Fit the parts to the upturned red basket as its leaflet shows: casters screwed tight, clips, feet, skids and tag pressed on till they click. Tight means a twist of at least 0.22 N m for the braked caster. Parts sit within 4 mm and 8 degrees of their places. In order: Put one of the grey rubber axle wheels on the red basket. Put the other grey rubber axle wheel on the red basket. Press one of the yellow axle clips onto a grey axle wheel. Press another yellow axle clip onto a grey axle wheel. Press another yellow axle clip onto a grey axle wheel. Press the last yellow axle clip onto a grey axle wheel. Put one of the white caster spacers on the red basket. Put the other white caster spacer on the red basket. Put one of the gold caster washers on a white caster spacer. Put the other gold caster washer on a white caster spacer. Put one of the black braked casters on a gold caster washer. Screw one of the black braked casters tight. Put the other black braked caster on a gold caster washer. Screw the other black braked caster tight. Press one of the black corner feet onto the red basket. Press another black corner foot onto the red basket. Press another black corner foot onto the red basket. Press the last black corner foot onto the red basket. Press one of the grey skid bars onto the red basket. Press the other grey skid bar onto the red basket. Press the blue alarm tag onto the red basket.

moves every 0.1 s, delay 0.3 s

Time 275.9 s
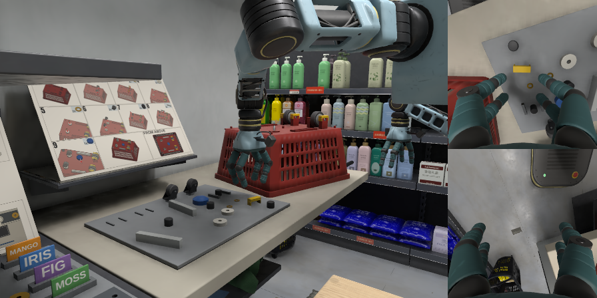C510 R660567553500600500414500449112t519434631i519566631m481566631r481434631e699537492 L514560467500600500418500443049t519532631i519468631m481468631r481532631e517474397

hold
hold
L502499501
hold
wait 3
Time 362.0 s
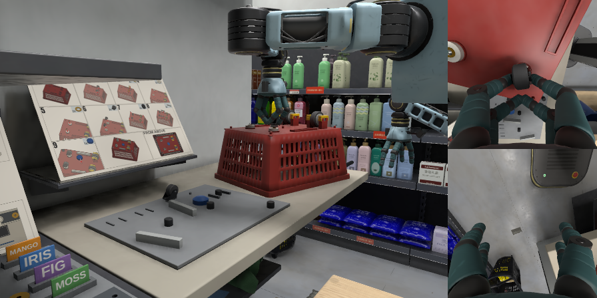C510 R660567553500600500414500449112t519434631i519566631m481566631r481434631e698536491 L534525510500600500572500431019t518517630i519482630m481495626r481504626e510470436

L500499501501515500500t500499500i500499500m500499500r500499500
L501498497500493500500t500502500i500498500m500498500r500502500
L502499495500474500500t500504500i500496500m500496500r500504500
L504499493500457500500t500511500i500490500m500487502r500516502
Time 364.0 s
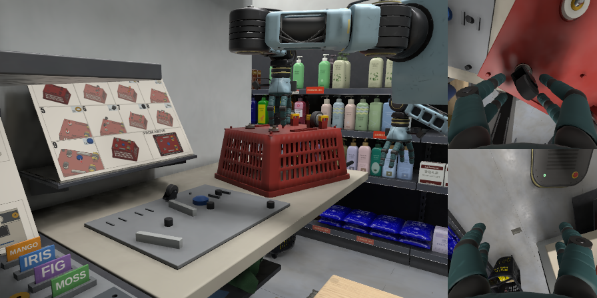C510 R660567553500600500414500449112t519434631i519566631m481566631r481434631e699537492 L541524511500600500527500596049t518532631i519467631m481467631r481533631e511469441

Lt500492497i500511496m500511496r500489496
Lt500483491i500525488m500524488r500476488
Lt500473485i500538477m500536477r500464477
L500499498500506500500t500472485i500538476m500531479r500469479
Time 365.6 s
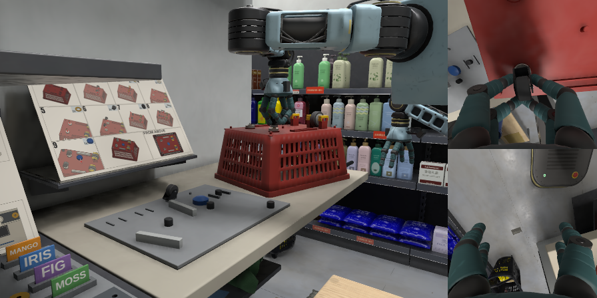C510 R660567553500600500414500449112t519434631i519566631m481566631r481434631e699537492 L539525509500600500592500539019t518518630i519483630m481495626r481505626e511470437

L491499503500563500500e500498501
L493498505500563500500e501496505
L494498506500563500500
L495498507501559500500
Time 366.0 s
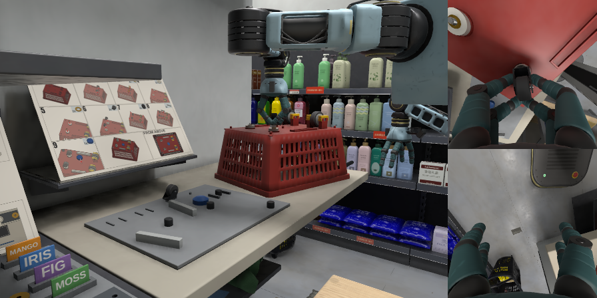C510 R660567553500600500414500449112t519434631i519566631m481566631r481434631e699537492 L535525508500600500593500463019t518518630i519483630m481495626r481505626e510470436

L497499506501550500500
L499498504500534500500t500485494i500523490m500514492r500486492
L500498501500514500500t500501500i500501500m500499500r500499500
L501499497500493500500t500502500i500498500m500498500r500502500
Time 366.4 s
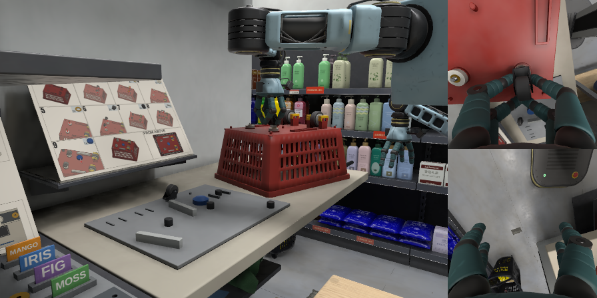C510 R660567553500600500414500449112t519434631i519566631m481566631r481434631e699537492 L533525511500600500542500409019t518518630i519482630m481495626r481505626e511470437

L502499494500474500500t500504500i500496500m500496500r500504500
L503499492500457500500t500510500i500490500m500486502r500515502
L505499491500444500500t500515501i500483500m500479504r500522504
L507500492500436500500t500511501i500487500m500479504r500522504e500498497
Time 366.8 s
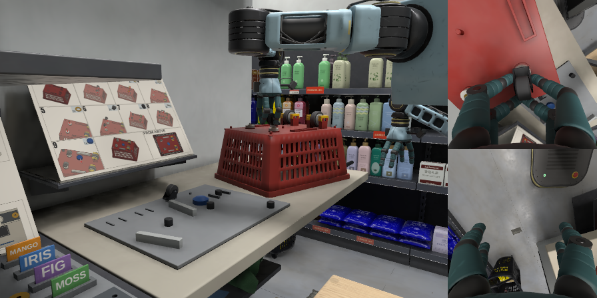C510 R660567553500600500414500449112t519434631i519566631m481566631r481434631e699537492 L532525512500600500518500402023t518520630i519480631m481493627r481506626e511470438

L509500493500433500500i500493501m500484503r500516503e500497498
L510500494500432500500i500499500r500509501
L512499496500431500500m500495501r500505501
L512499498500431500500m500497500
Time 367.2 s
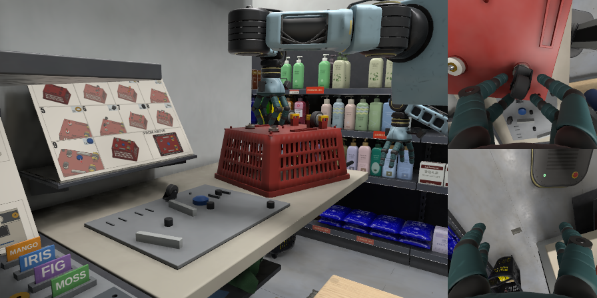C510 R660567553500600500414500449112t519434631i519566631m481566631r481434631e699537492 L533525509500600500571500430049t518532631i519467631m481476630r481524630e510470436

L512499501500431500500r500502500
L511500503500431500500
L510500505500431500500r500501500e502497510
L508499507500431499500
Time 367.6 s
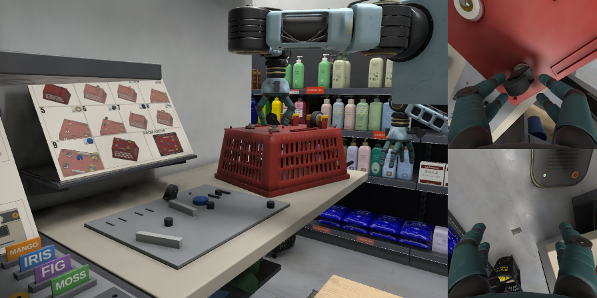C510 R660567553500600500414500449112t519434631i519566631m481566631r481434631e699537492 L537524508500600500600500506051t518533631i519466631m481467631r481533631e510470436

L507499508500431500500
L505499508500435500500t500488500i500512500m500512500r500488500
L503500508500443500500
L501500506500458500500t500488500i500512500m500512500r500488500
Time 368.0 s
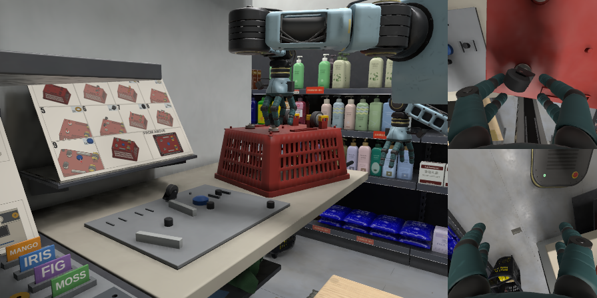C510 R660567553500600500414500449112t519434631i519566631m481566631r481434631e699536492 L540525510500600500563500578051t518533631i519466631m481466631r481534631e511470439

L501500503500478500500t500488500i500512500m500512500r500488500
L501499500t500494500i500511500m500511500r500489500
L501499499500497500500t500500499i500505500m500505500r500495500
L501499498500504500500t500499499i500502500m500502500r500497500
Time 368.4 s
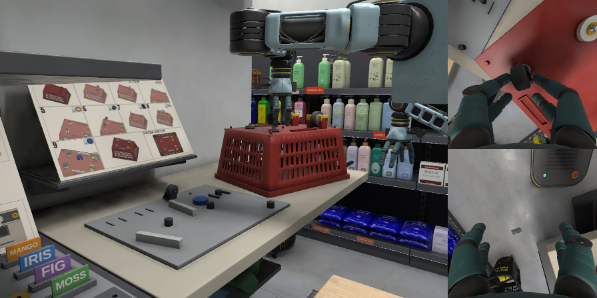C510 R660567553500600500414500449112t519434631i519566631m481566631r481434631e699536492 L541525513500600500497500600030t518522631i519476631m481476631r481524631e512470442

L500500496500516500500t500485494i500517492m500514493r500485493
L500500494500532500500t500473489i500532483m500530483r500470483
Re499501501 L499500491500548500500t500466482i500542471m500538473r500462472e498497492
L498499490501558500500t500468483m500529479r500471479
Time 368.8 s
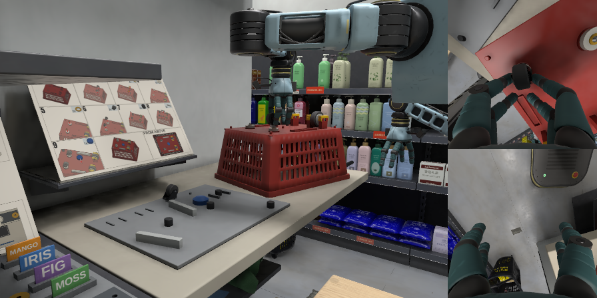C510 R660567553500600500414500449112t519434631i519566631m481566631r481434631e699536492 L542524513500600500490500600024t518521632i519481632m481485631r481516631e512470443

L496499489501562500500r500472479
L494499490500563500500m500527480r500473480
L493499492500563500500t500470484i500541472
L491499493500563500500
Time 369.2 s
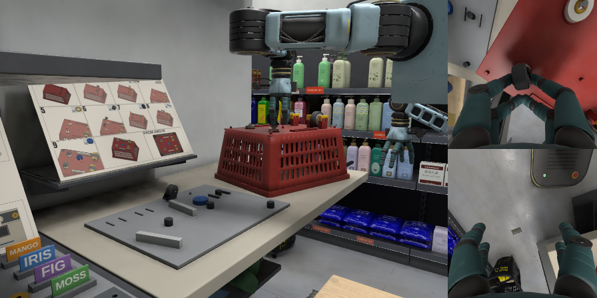C510 R660567553500600500414500449112t519434631i519566631m481566631r481434631e699536492 L541525511500600500539500592019t518518631i519482631m481495626r481505627e511470440

L491499495500564500500
Re499501501 L490499497500564500500e499498495
L490499499500564500500
L490499501501563500500
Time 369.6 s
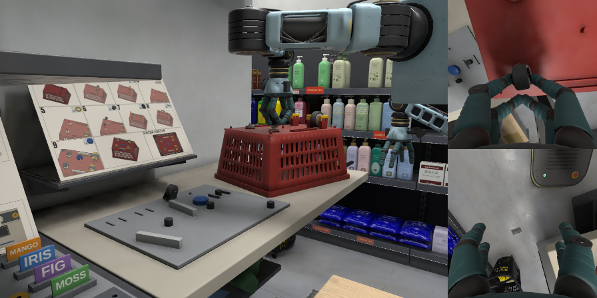C510 R660567553500600500414500449112t519434631i519566631m481566631r481434631e699536492 L539525509500600500592500539019t518518631i519482631m481495627r481505627e511470437

L491499503501563500500
L492499504500564500500
L493499506500564500500
L495499507500559500500e502498506
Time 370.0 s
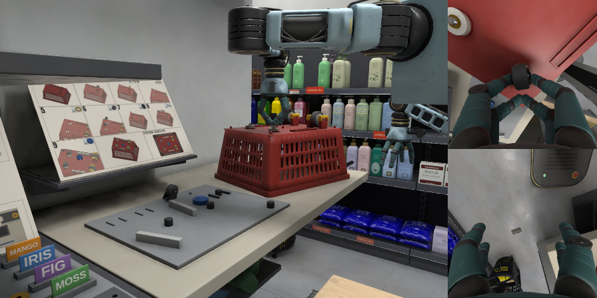C510 R660567553500600500414500449112t519434631i519566631m481566631r481434631e699537492 L535525509500600500593500463019t518518631i519482631m481495627r481505627e510470436

L497499506500550500500
L498499504500533500500t500484494i500524490m500515492r500485492
L499499501500514500500t500501500i500501500m500499500r500499500
L500499498500493500500t500502500i500498500m500498500r500502500
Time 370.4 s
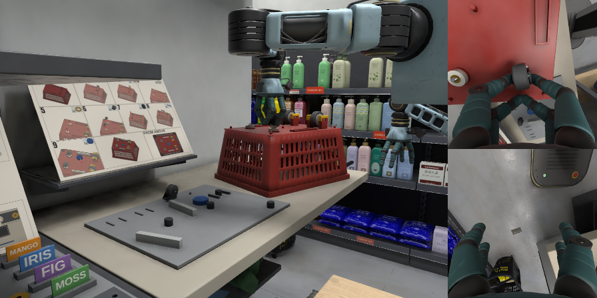C510 R660567553500600500414500449112t519434631i519566631m481566631r481434631e699537492 L533525511500600500542500409019t518518631i519482631m481495627r481505627e511470437

L501499494500474500500t500504500i500496500m500496500r500504500
L503499492500457500500t500510499i500490499m500487501r500514501
L506499491500444500500t500517500i500483499m500478503r500523503
L508500492500436500500t500512500i500487499m500478503r500522503
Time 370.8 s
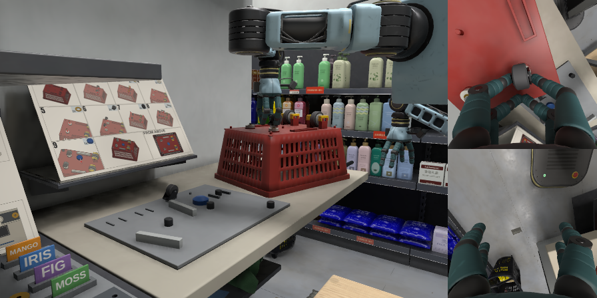C510 R660567553500600500414500449112t519434631i519566631m481566631r481434631e699537492 L532525512500600500518500402023t518520631i519481632m481493627r481506628e511470438

L509500493500433500500t500506500i500493500m500484502r500516502e501499497
L510500494500432500500m500491501r500509501e501496499
L511499496500431500500m500495501r500505501
L512499498500431500500
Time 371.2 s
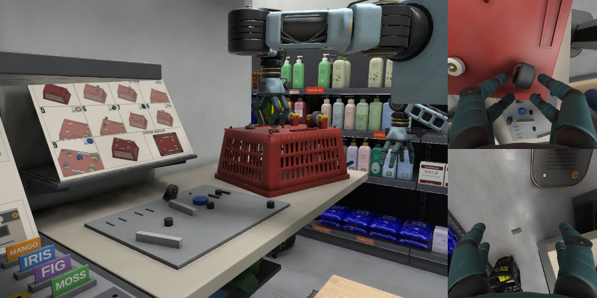C510 R660567553500600500414500449112t519434631i519566631m481566631r481434631e699537492 L534525509500600500571500430050t518534631i519468631m481476630r481524630e510470436

L512499501500431500500
L511499503500431500500r500501500
L510500505500431500500
L508500507500431500500
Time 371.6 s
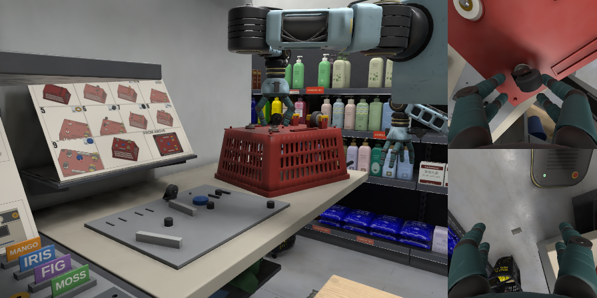C510 R660567553500600500414500449112t519434631i519566631m481566631r481434631e699537492 L537525508500600500600500506052t518534631i519466631m481467631r481533631e510470436

L507500508500431500500e503498513
L505499508500435500500t500488500i500512500m500512500r500488500e502498511
L503499508500443500500e502496509
L501499506500457500500t500488500i500512500m500512500r500488500
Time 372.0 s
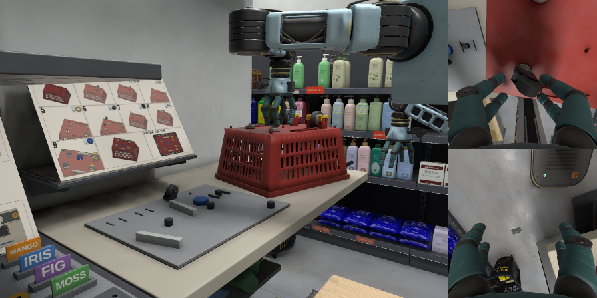C510 R660567553500600500414500449112t519434631i519566631m481566631r481434631e699537492 L540525510500600500563500578052t518534631i519466631m481467631r481534631e511470439

L501499503500476500500t500488500i500513500m500513500r500487500
Lt500497500i500505499m500505499r500495499
Lt500489496i500518493m500518493r500482493
Lt500479490i500532483m500530483r500470483
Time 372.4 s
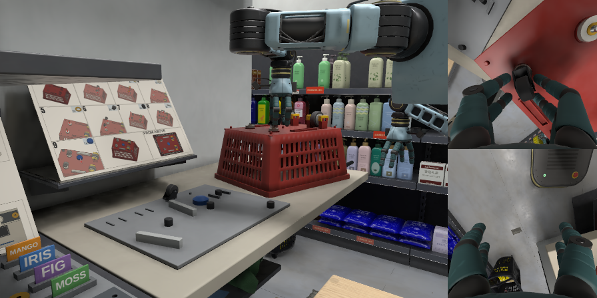C510 R660567553500600500414500449112t519434631i519566631m481566631r481434631e699537492 L541525513500600500497500600031t518523631i519476631m481477631r481524631e512469442

L500500499t500475487i500535479m500532480r500468480
L500499498500506500500t500482492i500526487m500514492r500486492
L501499496500518500500t500489496i500517493m500504499r500496499
L500499493500534500500
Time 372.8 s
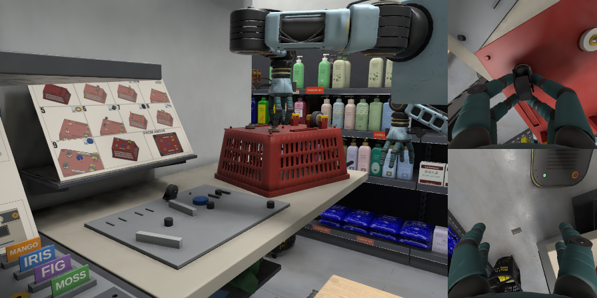C510 R660567553500600500414500449112t519434631i519566631m481566631r481434631e699537492 L542525513500600500488500599021t518519630i519482630m481493626r481507626e512469443

L499499491501548500500m500504498
L497499490501558500500t500486494i500522490m500509495r500491495
L496499490500562500500t500483493i500526487m500513492r500487492
L494499491500563500500t500480491i500530484m500517490r500483490
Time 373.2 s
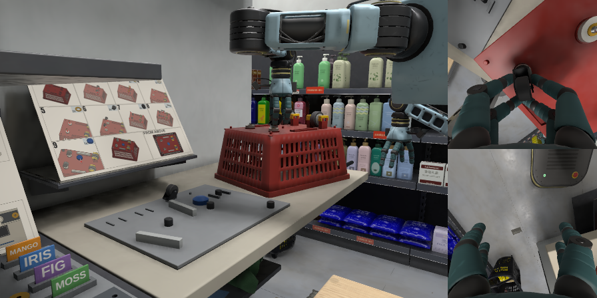C510 R660567553500600500414500449112t519434631i519566631m481566631r481434631e699537492 L541525512500600500507500600021t518519630i519482630m481494626r481506626e511469442

L493499492500563500500t500477489i500533481m500520487r500480487
L492499494501563500500t500475487i500536477m500523484r500477484e500498493
L491499495501563500500t500474487i500538476m500524483r500476483e499498493
L490499497500564500500e499499494
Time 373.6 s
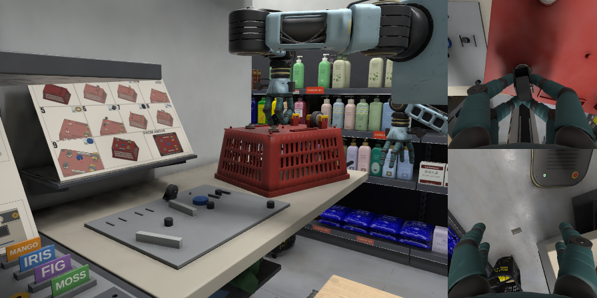C510 R660567553500600500414500449112t519434631i519566631m481566631r481434631e699537492 L540525509500600500571500570020t518519630i519482630m481495626r481506626e511470439

L490499499500564500500e500499498
L491499501500564500500
L491499503500563500500
L492499505501563500500
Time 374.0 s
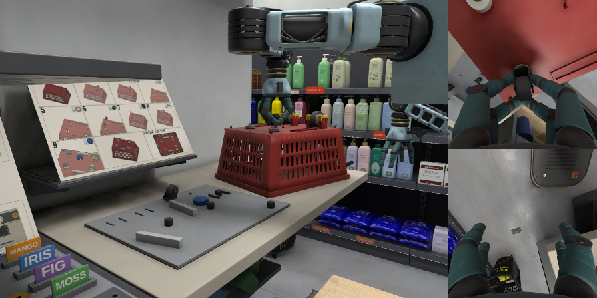C510 R660567553500600500414500449112t519434631i519566631m481566631r481434631e699537492 L537525508500600500600500501020t518518630i519483630m481495626r481505626e510470436

L493499506501563500500
L495499506500559500500
L497499506500550500500
L499499504500534500500t500486495i500521491m500513493r500487493
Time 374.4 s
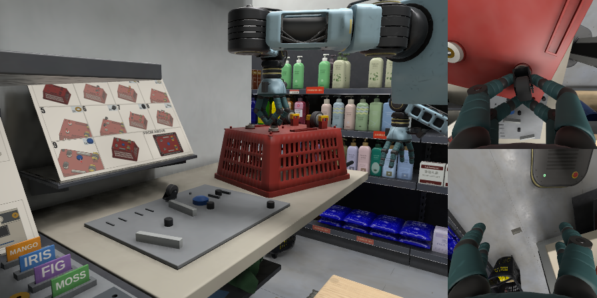C510 R660567553500600500414500449112t519434631i519566631m481566631r481434631e699537492 L534525509500600500572500431020t518518630i519483630m481495626r481505626e510470436

L500499501500514500500t500501500i500501500m500501500r500501500
L501499498500493500500t500502500i500498500m500498500r500502500e499497500
L502499495500474500500t500504500i500496500m500496500r500504500
L503499492500457500500t500511500i500490500m500484502r500514502
